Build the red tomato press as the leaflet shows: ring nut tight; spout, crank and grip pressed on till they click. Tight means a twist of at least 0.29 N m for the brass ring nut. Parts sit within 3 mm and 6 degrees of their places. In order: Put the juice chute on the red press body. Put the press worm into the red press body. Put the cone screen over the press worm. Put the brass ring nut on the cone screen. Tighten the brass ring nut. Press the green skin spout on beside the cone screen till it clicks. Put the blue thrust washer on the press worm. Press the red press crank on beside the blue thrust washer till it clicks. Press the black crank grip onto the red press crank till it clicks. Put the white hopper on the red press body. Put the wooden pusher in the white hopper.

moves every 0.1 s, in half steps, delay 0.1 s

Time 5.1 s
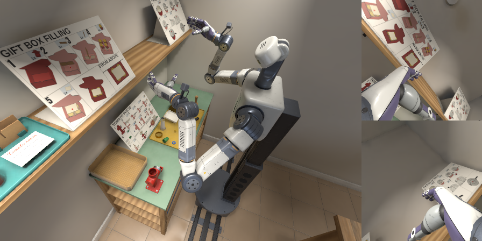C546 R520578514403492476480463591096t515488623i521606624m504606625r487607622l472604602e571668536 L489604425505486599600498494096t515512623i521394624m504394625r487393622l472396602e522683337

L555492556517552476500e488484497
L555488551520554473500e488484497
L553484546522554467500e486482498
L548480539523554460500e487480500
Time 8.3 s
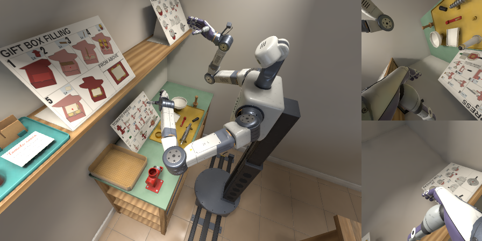C546 R520578514403492476480463591096t515488623i521606624m504606625r487607622l472604602e571668536 L469679462426546549439484422096t515512623i521394624m504394625r487393622l472396602e504653341

L495576462467492467500
L495564462470494470500e494488510
L498554463473494475500e494488510
L497542466476496478500e494488507
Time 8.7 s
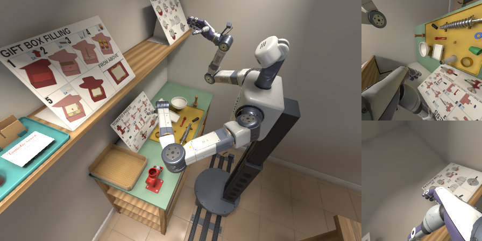C546 R520578514403492476480463591096t515488623i521606624m504606625r487607622l472604602e571668536 L469694454436569533439481423096t515512623i521394624m504394625r487393622l472396602e503651343

L500534471481496483500e494488507
L500524478486498485500
L501518484489498490500
L499510489
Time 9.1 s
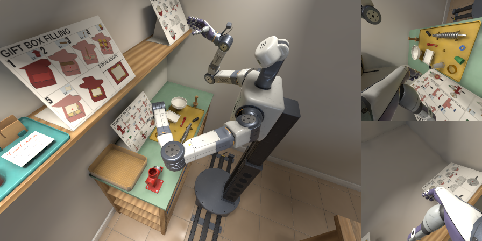C546 R520578514403492476480463591096t515488623i521606624m504606625r487607622l472604602e571668536 L469701449444580523438479424096t515512623i521394624m504394625r487393622l472396602e502649344

hold
hold
hold
R499528507494504492500
R497560517488506484500
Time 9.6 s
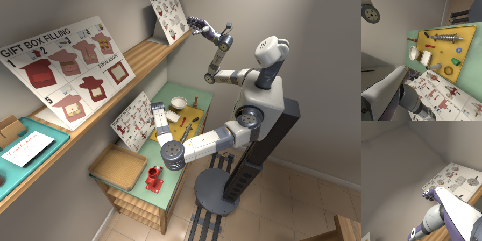C546 R520578514403492476480463591096t515488623i521606624m504606625r487607622l472604602e571668535 L469702448445581521438478424096t515512623i521394624m504394625r487393622l472396602e502649344

R496590524484510476500
R496604529483512473500e538548495
R494610529481512469500e540548496
R495612531478512468500e541546494
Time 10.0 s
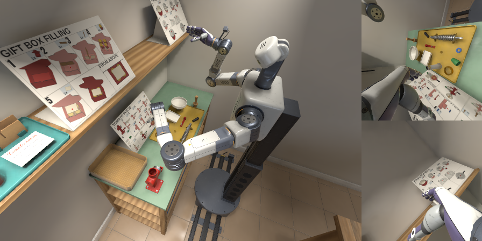C546 R519595519402505482482476595096t515488623i521606624m504606625r487607622l472604602e578678534 L469702448445581521438478424096t515512623i521394624m504394625r487393622l472396602e502649344

R494610529481512469500e542546491
R494608529483514468500e542544491
R492610530485514467500e542540491
R492610530485516467500e542536491
